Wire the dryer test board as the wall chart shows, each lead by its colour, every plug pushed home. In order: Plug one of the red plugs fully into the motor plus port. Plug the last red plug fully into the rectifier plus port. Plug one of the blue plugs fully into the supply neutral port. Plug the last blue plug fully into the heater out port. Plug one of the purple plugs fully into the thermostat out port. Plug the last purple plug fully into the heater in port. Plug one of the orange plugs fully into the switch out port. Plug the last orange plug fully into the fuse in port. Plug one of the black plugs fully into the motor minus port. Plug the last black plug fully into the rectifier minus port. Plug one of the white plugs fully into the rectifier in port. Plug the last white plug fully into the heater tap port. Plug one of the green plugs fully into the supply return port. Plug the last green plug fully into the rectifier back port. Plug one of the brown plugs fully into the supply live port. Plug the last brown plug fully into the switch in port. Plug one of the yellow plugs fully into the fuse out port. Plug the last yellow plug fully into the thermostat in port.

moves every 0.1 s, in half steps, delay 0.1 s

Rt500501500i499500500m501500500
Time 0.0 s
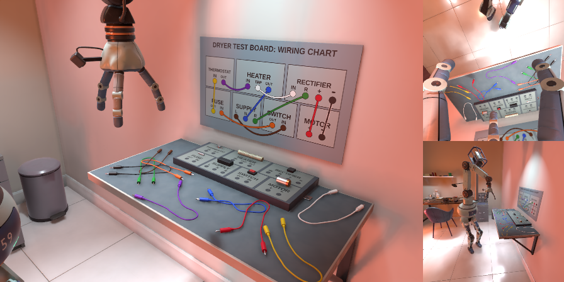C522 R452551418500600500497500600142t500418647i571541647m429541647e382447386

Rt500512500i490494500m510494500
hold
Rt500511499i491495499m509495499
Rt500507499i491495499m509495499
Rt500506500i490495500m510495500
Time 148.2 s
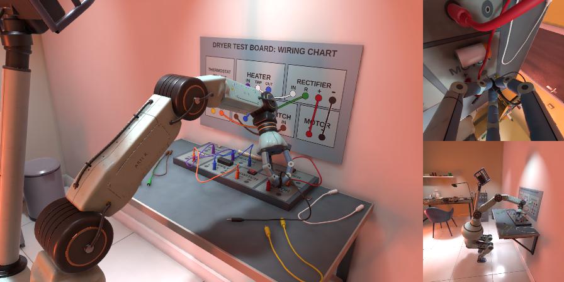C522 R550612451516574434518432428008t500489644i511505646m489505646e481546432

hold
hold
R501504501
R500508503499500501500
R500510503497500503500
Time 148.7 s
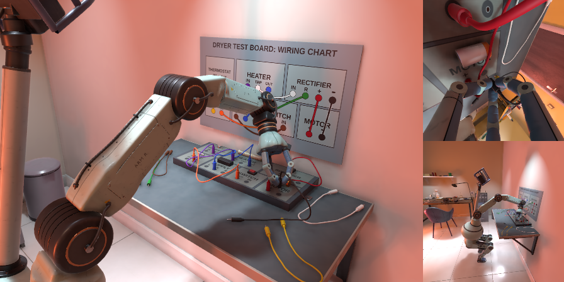C522 R550613451516574434518432428008t500489644i511505646m489505646e481546432

R501510501
R500510494
R497510492
R498508496
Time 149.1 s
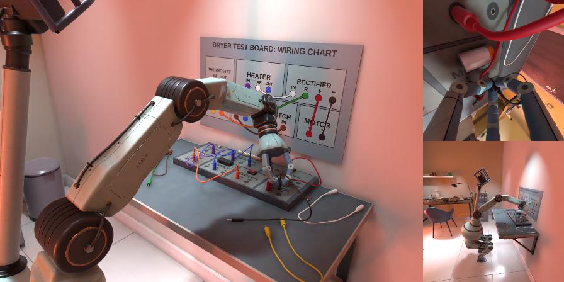C522 R550614451515573433519432429008t500489644i511505646m489505646e482548432

R501510499
R503512500
R500512500
R500514500
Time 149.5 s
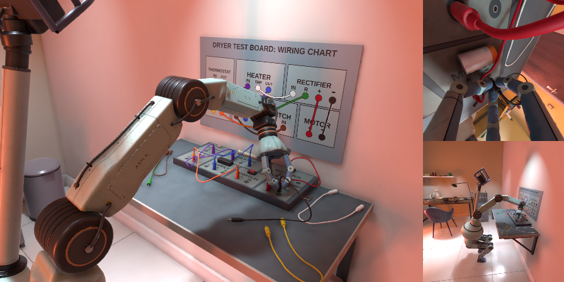C522 R550616450515573434519432429008t500490643i511506646m489505646e482548432

R501516499
R501514499
hold
hold
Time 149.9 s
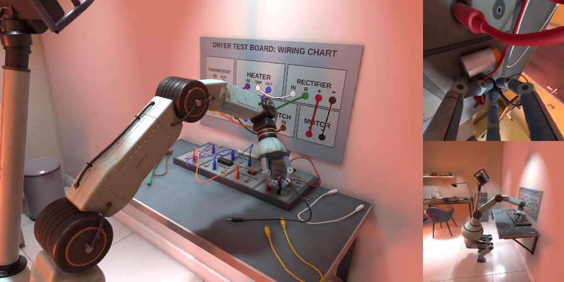C522 R550617450515573434519432429007t500491643i511507646m489506646e482548432

R501504499
R501500499
R501494499
R501488499
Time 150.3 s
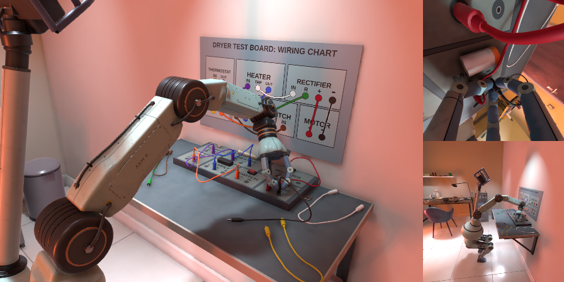C522 R550617450515573434519432429007t500490643i511506646m489505646e482548432

R500486500
R500488500
R500494500497500500500
hold
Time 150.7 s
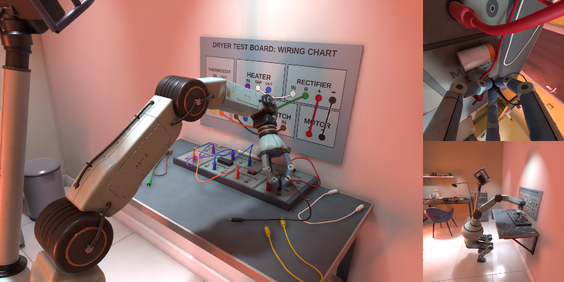C522 R550614450515573433519432429008t500489644i512505646m489504646e482547432

hold
hold
hold
R500504500
R500506500
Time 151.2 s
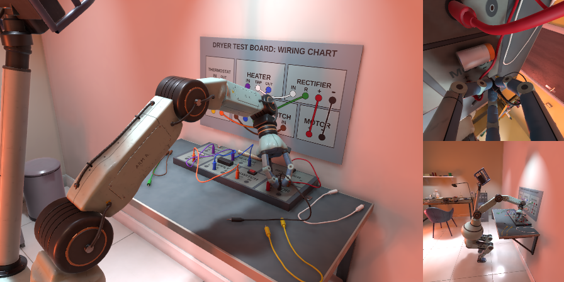C522 R550614450515573433519431430008t500489644i512505646m489504646e482548432

R501508499
R501510499
R500510500
R501512499
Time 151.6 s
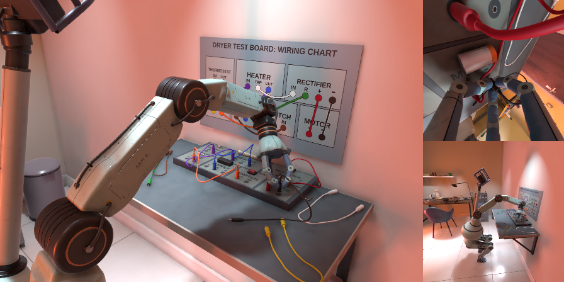C522 R550616450515573433519431430007t500489643i512505646m489505646e482548432

R501514499
R501514499
R500512497
hold
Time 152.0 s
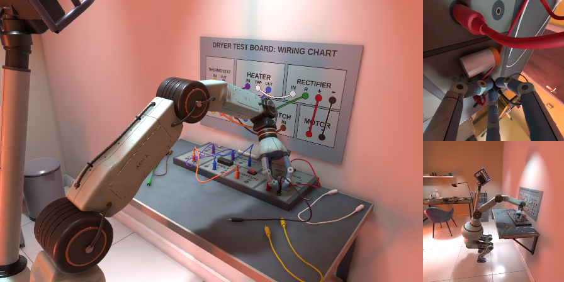C522 R550617450515573433519431430007t500490643i511506646m489506646e482548433

R501508499500500500500
hold
hold
R501506499
R500504500t500499501i493496496m507496496
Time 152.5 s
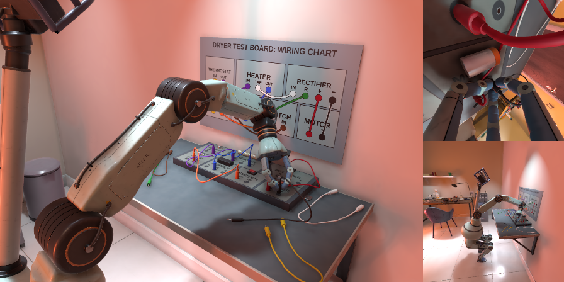C522 R550617451515573433518431430007t500490643i511506646m489506646e482548433

R500502500506498503500t500495503i500500499m500501499
R500502497513494504500t500492503i504503500m496504500
R501500496521492506500t500491503i505503500m495504500
R501496496529490511500t500491503i505503501m495503501
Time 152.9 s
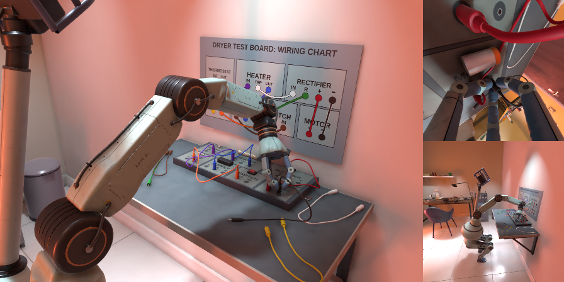C522 R550617451515576437521435427011t500488644i513507646m487507646e481546431

R500492494531488513500t500492503i502502501m497502501
R500492494531488513500t500494502m499500500
R501490496533488512500t500496501
R501488496533490512500
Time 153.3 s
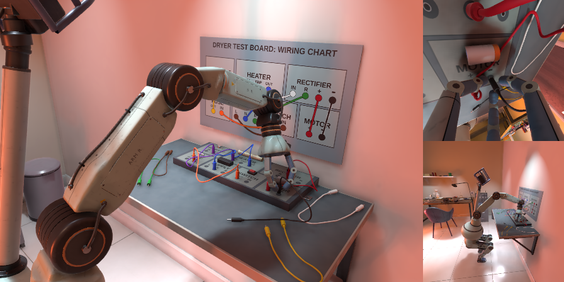C522 R550616450513588454531452418023t500480647i517510647m483510647e478538423

R500486494533490512500i500499500
R501486496533488512500t500501500
R501486496533488512500t500503500
R501486496530488512500t500503499
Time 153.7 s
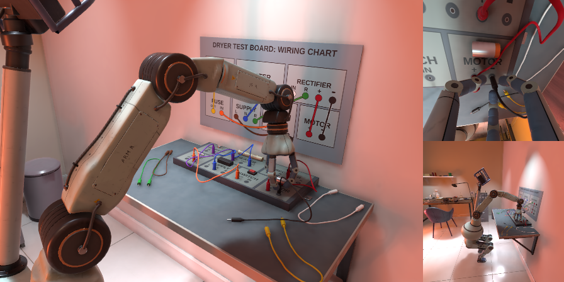C522 R550614450508597478542477412025t500477648i517510647m484509646e476531415

R501488496524492509500t500503499
R500492497516494507500t500503499
Rt500502499
R500500500503500503500t500502499
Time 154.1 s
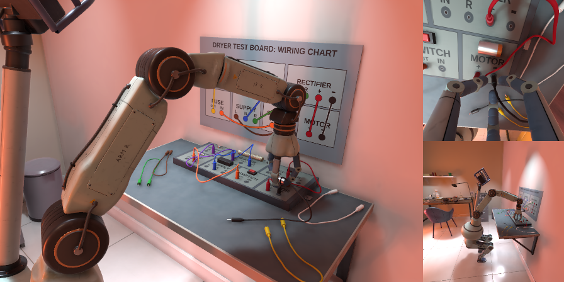C522 R550612450501600498549498413022t500480647i517509647m484509646e475529411

hold
R501500499500500500500
Rt500499500
hold
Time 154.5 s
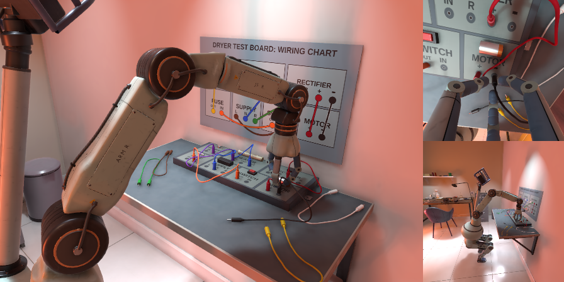C522 R550611450500600500550500413021t500482646i517509647m484509646e475529411

Rt500504501i495498500m504498501
R497498500m504498500
R496496499i495498500m504498500
R497496500t500506500i495497500m505497500
Rt500504498i496497498m504498498
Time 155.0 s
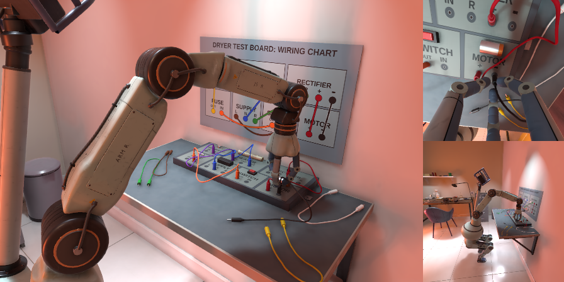C522 R550611449500600500550500413013t500486647i512507647m487507647e475529410

Rt500514493i484491490m516491490
R500502500t500505498i494496497m506497497
R500506500t500504499i493496497m506497497
R500510500t500501500i495498498m505498498
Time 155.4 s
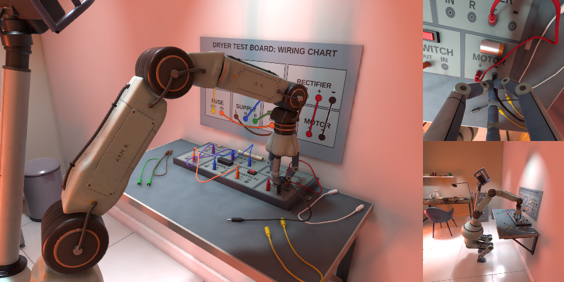C522 R550611450500600500550500413000t500493644i507503645m492504645e475529410

R500518500
R500522500
R500526500t500502499
R500530500t500503499i493497497m507497497
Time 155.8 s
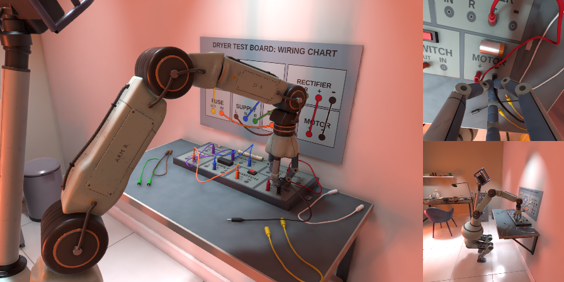C522 R550612450500600500550500413000t500493644i508503645m491504645e475529410

R499526499m507497497
R499528499t500504498i492497496m509497496
Rt500502500i495498499m505499499
R497526500t500501500i495499499
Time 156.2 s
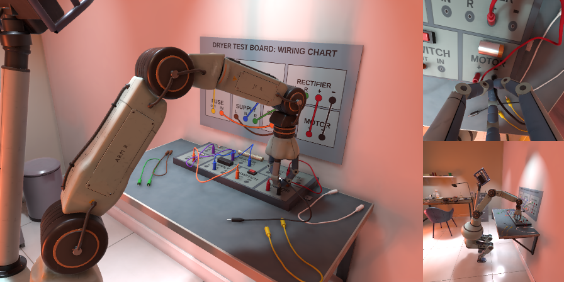C522 R550613450501600500550500413000t500493644i508503644m491503644e475529411

R497514500t500498500i498500500m502500499
R497502500t500492501i504503502m497503501
R499498499t500489502i508506503m493506502
R499496499t500490502i508506502m493506502
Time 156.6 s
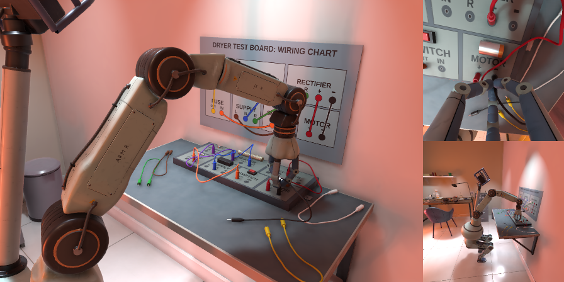C522 R550613450500600500550500413003t500491645i509504644m491504645e475529411

hold
R500496500
Rt500497501i501501500m499500500
hold
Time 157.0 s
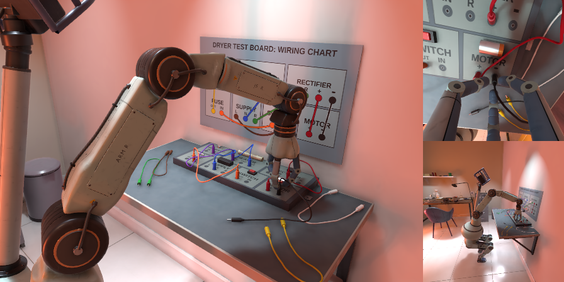C522 R550613449500600500550500413020t500483646i516509646m484509647e475529411

hold
R499494501
R499488501t500498500
R500472500
R497454497500498500500
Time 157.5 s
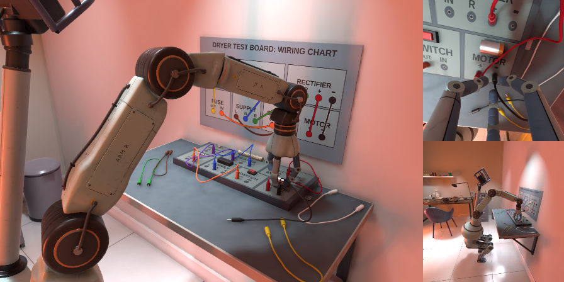C522 R550611450500600500550500413022t500481647i517510646m484509647e475529410

R484436485503482503500t500501500
R468428470504464507500
R443454449505446510500
R426486433506434511500
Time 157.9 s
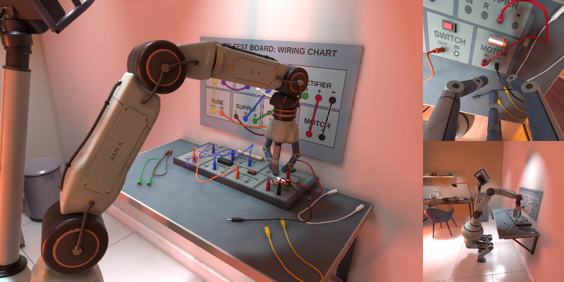C522 R546598446498600502561503421022t500481647i517510646m484509647e470525407

R419508426507430513500
R420524427506430514500
R432548438506430514500
R446568455505436513500
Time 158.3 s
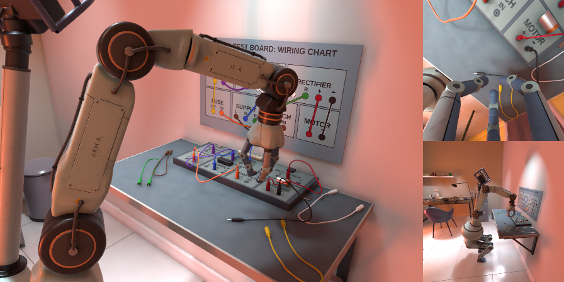C522 R531598433490599503589511456022t500481647i517510646m484509647e457517400

R467568474503456508500
R484554488502476504500
R496534496500490503500
R500518500
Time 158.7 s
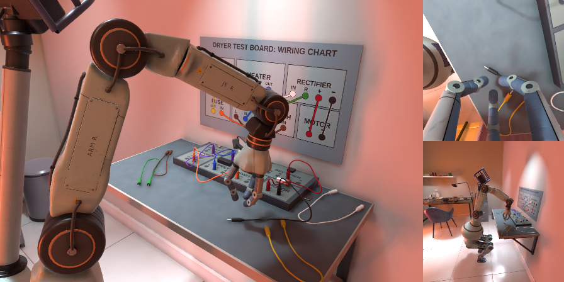C522 R521612424482598501598518496022t500481647i517510646m484509647e456517399

hold
hold
hold
R497506500t500502499i497498499m503498499
R493514499t500506498i493496497m508496497
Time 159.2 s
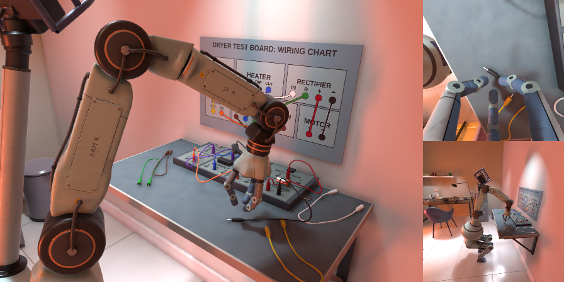C522 R521614424481598501598519497022t500481647i517510646m484509647e457517400

R490526499t500502499i498499499m503499499
R490534499t500504499i495497498m505497498
R492534500t500498502i502501502m497502502
R494528500i502501502
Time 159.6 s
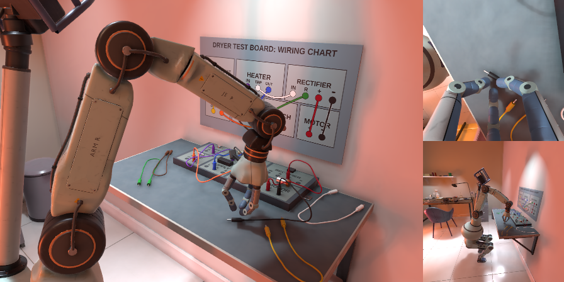C522 R519620424481598501598519497013t500485645i513507645m488507645e458518400

R497522500t500498501
R500514500t500499500
R500510500
R500510500
